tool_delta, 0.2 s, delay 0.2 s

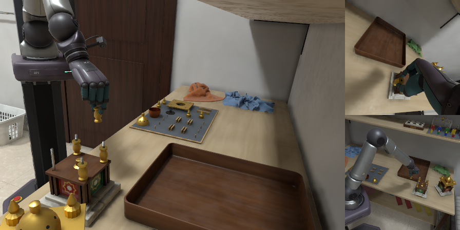R -193 255 656, 1 100 1, 78 0 -62, 7, tips 16 30 124, 16 60 126, 6 45 63, -10 43 56, -22 42 51. Camera 472, 3 37 93, 100 -8 0

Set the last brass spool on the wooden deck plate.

R385528483499500506493t502511497i502489497m500500500r500500500l501500501
